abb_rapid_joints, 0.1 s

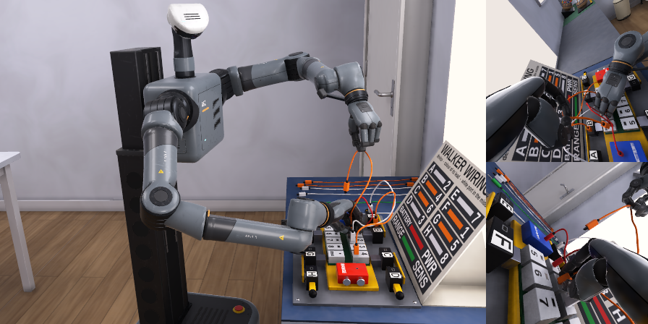R joints 11 55 -27 89 -53 35 79, 576 -192 58, 47 33 -82, 29 82 49, 0, tips 11 42 121, 24 59 127, 6 51 124, -13 48 121. L joints 95 40 -78 93 90 -51 18, 597 -108 259, 0 -1 -100, -53 85 -1, 0, tips 18 -38 108, 24 -50 109, 6 -45 64, -14 -43 56. Torso joints 558. Base. Camera 609 -1358 623, -26 92 -30, 97 26 -5
T_ROB_R: MoveAbsJ [10.6,54.6,-27.5,88.6,-52.8,35.2,78.7], vmax, fine, tool0;
T_ROB_R: g_MoveTo 0.0;
T_ROB_R: Set_thumb [11.4,41.5,121.3];
T_ROB_R: Set_index [24.5,58.5,126.8];
T_ROB_R: Set_middle [5.6,51.5,124.1];
T_ROB_R: Set_ring [-12.6,47.9,121.3];
T_ROB_L: MoveAbsJ [95.1,39.7,-78.2,93.0,90.1,-51.1,17.9], vmax, fine, tool0;
T_ROB_L: g_MoveTo 0.0;
T_ROB_L: Set_thumb [17.7,-38.0,107.6];
T_ROB_L: Set_index [24.2,-50.2,109.0];
T_ROB_L: Set_middle [5.6,-44.7,63.6];
T_ROB_L: Set_ring [-13.5,-42.6,56.3];
Set_torso [558.2];
Set_base [0.0,0.0,0.0];

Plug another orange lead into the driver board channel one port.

T_ROB_R: MoveAbsJ [10.9,54.6,-28.0,87.9,-53.0,35.4,78.8], vmax, fine, tool0;
T_ROB_R: Set_thumb [20.0,67.5,108.8];
T_ROB_R: Set_index [22.5,34.5,117.8];
T_ROB_R: Set_middle [5.6,43.3,120.0];
T_ROB_R: Set_ring [-12.8,48.2,121.3];
T_ROB_L: MoveAbsJ [95.1,39.3,-78.1,92.4,90.3,-51.3,17.6], vmax, fine, tool0;
T_ROB_L: Set_thumb [18.7,-48.2,102.4];
T_ROB_L: Set_index [23.2,-40.3,102.0];
T_ROB_L: Set_middle [5.6,-44.0,64.1];
T_ROB_L: Set_ring [-13.4,-42.4,56.5];
